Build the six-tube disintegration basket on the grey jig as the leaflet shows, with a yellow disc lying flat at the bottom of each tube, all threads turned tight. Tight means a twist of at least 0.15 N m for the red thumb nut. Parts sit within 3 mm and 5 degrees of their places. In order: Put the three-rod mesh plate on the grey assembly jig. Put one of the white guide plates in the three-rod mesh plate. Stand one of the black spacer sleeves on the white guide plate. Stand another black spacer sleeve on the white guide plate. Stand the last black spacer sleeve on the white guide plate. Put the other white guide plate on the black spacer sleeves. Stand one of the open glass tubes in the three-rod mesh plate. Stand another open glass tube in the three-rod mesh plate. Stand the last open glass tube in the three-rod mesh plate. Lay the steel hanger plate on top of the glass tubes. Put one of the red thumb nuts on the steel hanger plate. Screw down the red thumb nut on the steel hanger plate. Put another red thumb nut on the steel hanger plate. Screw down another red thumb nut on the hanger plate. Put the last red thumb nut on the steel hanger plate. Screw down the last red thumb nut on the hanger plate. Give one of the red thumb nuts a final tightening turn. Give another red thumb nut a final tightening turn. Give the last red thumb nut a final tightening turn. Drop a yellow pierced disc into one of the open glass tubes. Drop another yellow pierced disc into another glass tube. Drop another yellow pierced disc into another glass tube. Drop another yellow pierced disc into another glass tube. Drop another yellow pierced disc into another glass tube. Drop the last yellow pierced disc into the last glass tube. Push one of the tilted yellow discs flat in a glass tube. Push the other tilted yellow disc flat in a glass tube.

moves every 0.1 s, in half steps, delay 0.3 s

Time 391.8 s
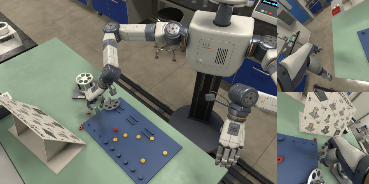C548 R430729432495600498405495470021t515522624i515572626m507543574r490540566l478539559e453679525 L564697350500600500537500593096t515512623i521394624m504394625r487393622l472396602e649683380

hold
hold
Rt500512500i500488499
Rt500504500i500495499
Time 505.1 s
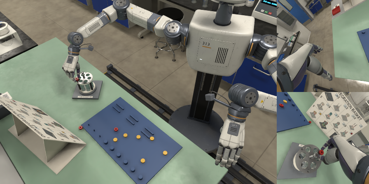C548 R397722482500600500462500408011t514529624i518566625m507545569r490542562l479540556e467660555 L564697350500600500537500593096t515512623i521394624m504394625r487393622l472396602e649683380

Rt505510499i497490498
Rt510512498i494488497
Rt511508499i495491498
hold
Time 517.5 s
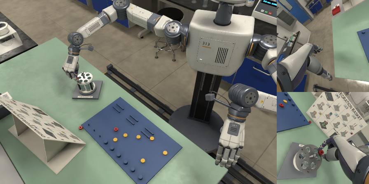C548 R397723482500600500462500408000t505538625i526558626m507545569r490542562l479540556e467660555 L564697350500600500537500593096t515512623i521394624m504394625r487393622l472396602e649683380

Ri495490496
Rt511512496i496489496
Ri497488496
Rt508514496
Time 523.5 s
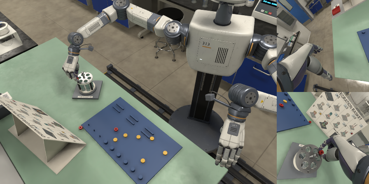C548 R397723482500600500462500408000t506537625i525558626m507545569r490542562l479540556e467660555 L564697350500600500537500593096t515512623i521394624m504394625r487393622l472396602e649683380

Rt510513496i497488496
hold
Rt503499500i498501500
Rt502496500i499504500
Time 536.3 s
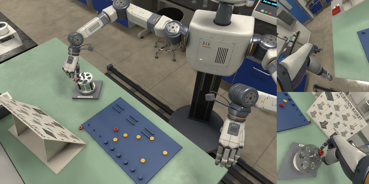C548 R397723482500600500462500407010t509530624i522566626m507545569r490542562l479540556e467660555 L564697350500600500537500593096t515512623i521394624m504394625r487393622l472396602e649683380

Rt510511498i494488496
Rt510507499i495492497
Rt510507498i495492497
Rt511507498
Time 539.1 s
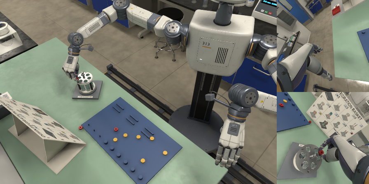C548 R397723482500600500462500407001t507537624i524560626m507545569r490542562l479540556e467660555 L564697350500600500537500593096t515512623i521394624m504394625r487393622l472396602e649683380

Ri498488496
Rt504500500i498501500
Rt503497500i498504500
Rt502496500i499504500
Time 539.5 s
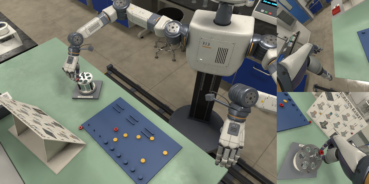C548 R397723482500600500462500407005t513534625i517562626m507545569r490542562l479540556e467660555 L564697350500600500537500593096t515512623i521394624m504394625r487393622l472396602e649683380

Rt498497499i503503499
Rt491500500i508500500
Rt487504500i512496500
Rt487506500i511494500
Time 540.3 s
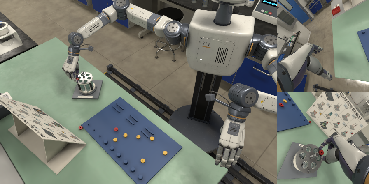C548 R397723482500600500462500408004t502534625i528561626m507545569r490542562l479540556e467660555 L564697350500600500537500593096t515512623i521394624m504394625r487393622l472396602e649683380

hold
Rt510507499i496492497
Rt511508498i496491496
Rt511508497i495491496
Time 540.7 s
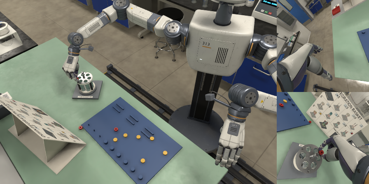C548 R397723482500600500462500408000t505538624i526558625m507545569r490542562l479540556e467660555 L564697350500600500537500593096t515512623i521394624m504394625r487393622l472396602e649683380

Rt512509496i495491496
Rt512510496i495490496
Rt512512496i496489496
hold
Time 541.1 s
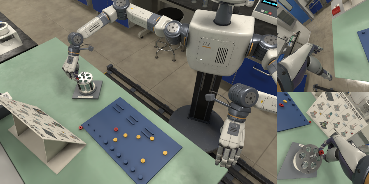C548 R397723482500600500462500407000t506537624i524559626m507545569r490542562l479540556e467660555 L564697350500600500537500593096t515512623i521394624m504394625r487393622l472396602e649683380

Rt507500500i497501500
Rt506497500i498503500
Rt504495500i498505500
Rt500497500i501503500
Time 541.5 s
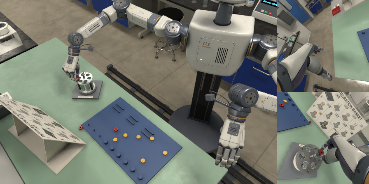C548 R397723482500600500462500407004t511534624i517561626m507545569r490542562l479540556e467660555 L564697350500600500537500593096t515512623i521394624m504394625r487393622l472396602e649683380

Rt493499500i506501500
Rt488503500i511498500
Rt487506500i512495500
Rt492507500i508493500
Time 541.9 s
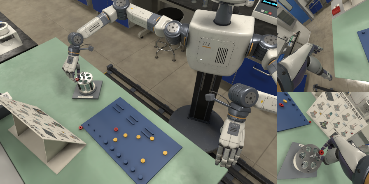C548 R397723482500600500462500407011t516529624i516566626m507545569r490542562l479540556e467660555 L564697350500600500537500593096t515512623i521394624m504394625r487393622l472396602e649683380

Rt500509499i501491498
Rt507511499i495489497
Rt510512498i493488496
Rt510507499i495492498
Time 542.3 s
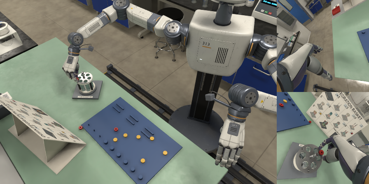C548 R397723482500600500462500408004t502534625i529562626m507545569r490542562l479540556e467660555 L564697350500600500537500593096t515512623i521394624m504394625r487393622l472396602e649683380

Rt510507499
Rt511507498i496492497
Rt511508497
Rt512508497i495492496
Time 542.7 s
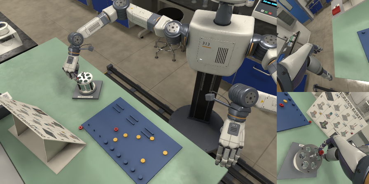C548 R397723482500600500462500407000t504539624i526557625m507545569r490542562l479540556e467660555 L564697350500600500537500593096t515512623i521394624m504394625r487393622l472396602e649683380

Rt512509497i495491496
Rt512510497
Rt512511496i497490496
Ri498490496
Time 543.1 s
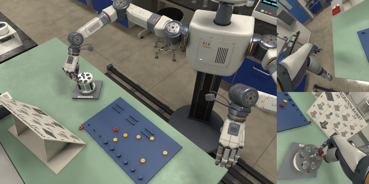C548 R397723482500600500462500407000t506537624i523559626m507545569r490542562l479540556e467660555 L564697350500600500537500593096t515512623i521394624m504394625r487393622l472396602e649683380

Rt508510497i499491497
Rt506502499i499499499
Rt505495501i499505500
Ri499505500
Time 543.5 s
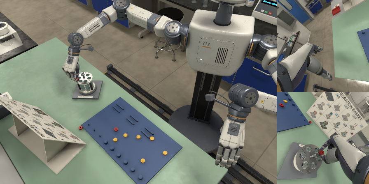C548 R397723482500600500462500407003t509534624i518561625m507545569r490542562l479540556e467660555 L564697350500600500537500593096t515512623i521394624m504394625r487393622l472396602e649683380

hold
Rt501498500i499502500
Rt501499500i499501500
Rt500501500i500499500
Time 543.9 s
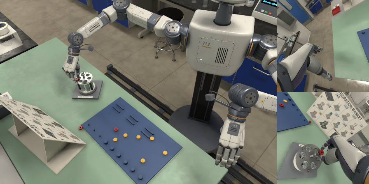C548 R397723482500600500462500407010t514530624i517566626m507545569r490542562l479540556e467660555 L564697350500600500537500593096t515512623i521394624m504394625r487393622l472396602e649683380

Rt500499500i500499500m500500501r500500501
Ri499499500m500500502r500500502l500500502
hold
Rt501497500i499502500m500500502r500500502
Rr500499501l500499501
Rt500498500r500499501
Rm500499501r500499501
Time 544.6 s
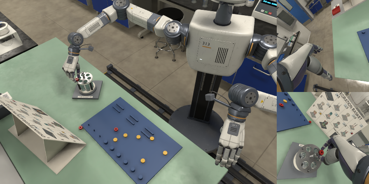C548 R397723482500600500462500408012t514528624i516566626m507545571r490542564l479540558e467660555 L564697350500600500537500593096t515512623i521394624m504394625r487393622l472396602e649683380

Rl501499501
Rm500499501
Rm500499501
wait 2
R500478500
R500452500
R500430500
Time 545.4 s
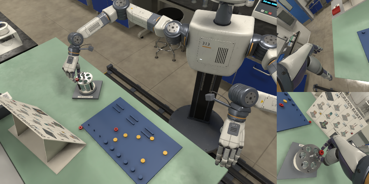C548 R397723482500600500462500408014t515526624i515568626m507543574r490540566l479539560e467660555 L564697350500600500537500593096t515512623i521394624m504394625r487393622l472396602e649683380

R504426496
R517444479
R534472457
R553500430
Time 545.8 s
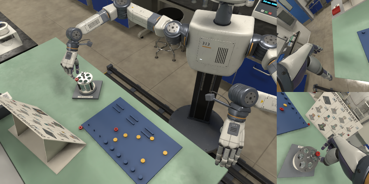C548 R397714482500600500462500408014t515526624i515568626m507543574r490540566l479539560e468658556 L564697350500600500537500593096t515512623i521394624m504394625r487393622l472396602e649683380

R569516411
R578528399
R582534397
R582538397
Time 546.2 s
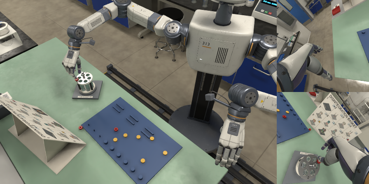C548 R405709473500600500462500408014t515526624i515568626m507543574r490540566l479539560e468657556 L564697350500600500537500593096t515512623i521394624m504394625r487393622l472396602e649683380

R580540397
R578542399
R580546399
R578546401
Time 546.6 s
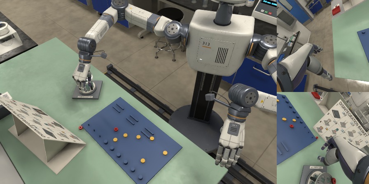C548 R421716453500600500462500407014t515526624i515568626m507543574r490540566l479539560e464658550 L564697350500600500537500593096t515512623i521394624m504394625r487393622l472396602e649683380

R578548401
R577550403
R577554405
R571556411
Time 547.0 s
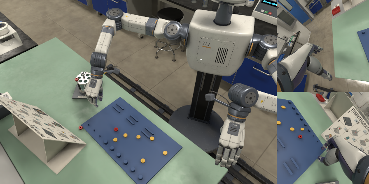C548 R436724433500600500462500407014t515526624i515568626m507543574r490540566l479539560e457667539 L564697350500600500537500593096t515512623i521394624m504394625r487393622l472396602e649683380

R561556424
R542552446e498544444
R523544471
R508524490
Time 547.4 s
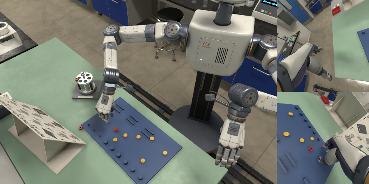C548 R451735415500600500462500408014t515526624i515568626m507543574r490540566l479539560e453682523 L564697350500600500537500593096t515512623i521394624m504394625r487393622l472396602e649683380

hold
hold
hold
R500514502
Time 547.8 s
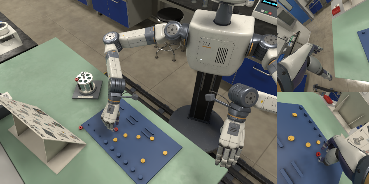C548 R455742410500600500462500408014t515526624i515568626m507543574r490540566l479539560e453688515 L564697350500600500537500593096t515512623i521394624m504394625r487393622l472396602e649683380

R500528502
R500536502
R500530500
hold
R500506500
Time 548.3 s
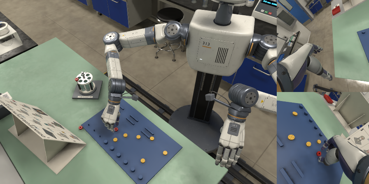C548 R455744410500600500462500408014t515526624i515568626m507543574r490540566l479539560e453689515 L564697350500600500537500593096t515512623i521394624m504394625r487393622l472396602e649683380

hold
hold
Rt500505500i500495500
hold
Rt500505500i500494500
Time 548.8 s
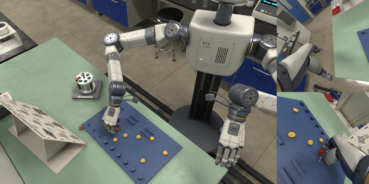C548 R455748410500600500462500408015t515526624i515568626m507543574r490540566l479539560e453690515 L564697350500600500537500593096t515512623i521394624m504394625r487393622l472396602e649683380

Rt500505500i500494500
Rt500504500i500495500
Rt500503499i500496499
Rt501507498i502492497m500500498r500500498l500501498
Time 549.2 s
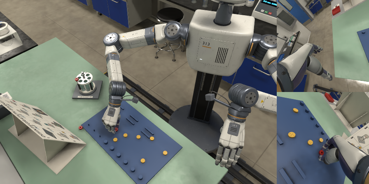C548 R455748410500600500462500408007t515531625i515563626m507543574r490540566l479539560e453690515 L564697350500600500537500593096t515512623i521394624m504394625r487393622l472396602e649683380

Rt501511496i502488495m500500497r500500497l500500497
Ri502489496m500500497l501500497
Rt501512496i502488496m500500497r500500497l501500497
Ri502489497m500500497r500500497
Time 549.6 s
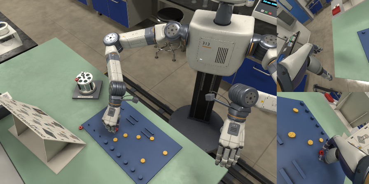C548 R455748410500600500462500408005t515532625i516561626m507543573r490540565l479539558e453690515 L564697350500600500537500593096t515512623i521394624m504394625r487393622l472396602e649683380

Rm500500497l500500498
Rm500500497r500500497l500500498
R498496500
R496480506500498500500m500500497r500501497l500501498
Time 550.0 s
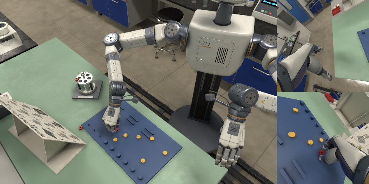C548 R455748410500600500462500408004t515532624i516561625m507544569r490540561l479539555e453690515 L564697350500600500537500593096t515512623i521394624m504394625r487393622l472396602e649683380

R489458518500496500500
R474442547500494500500t501511497i501488496m500500497
R457434578500492498500m500501498r499501499l500501499
R444436602500488498500
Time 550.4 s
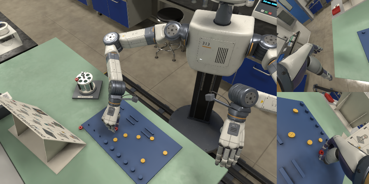C548 R455746411500600500463500407004t515533624i516561626m507544566r491541558l479540553e453690515 L564697350500600500537500593096t515512623i521394624m504394625r487393622l472396602e649683380

R436436614500486500500
R434442618500486500500m500501499r500501499l500501499
R432446621500488500500e547406592
R430450621500488498500e551426582
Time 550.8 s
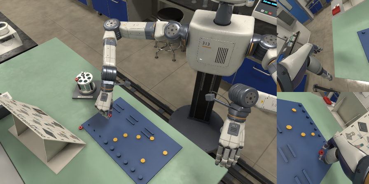C548 R446734426500600500469500405005t515532624i515561625m507545563r490542557l478541552e454677529 L564697350500600500537500593096t515512623i521394624m504394625r487393622l472396602e649683380

R430452623500488498500e551444570
R429456625500488498500e548466564
R430462623500486500500
R436472614500486500500
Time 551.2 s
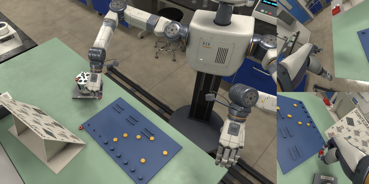C548 R433723450500600500477500403005t515532624i515561625m507545562r490542556l478542551e462659547 L564697350500600500537500593096t515512623i521394624m504394625r487393622l472396602e649683380

R444484600500488500500
R461506569
R477522539502496500500
R493522514
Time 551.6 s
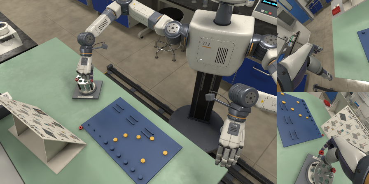C548 R420717473500600499485499401005t515532624i515561625m507546562r490542556l478542551e471654559 L564697350500600500537500593096t515512623i521394624m504394625r487393622l472396602e649683380

hold
R500502500
hold
hold
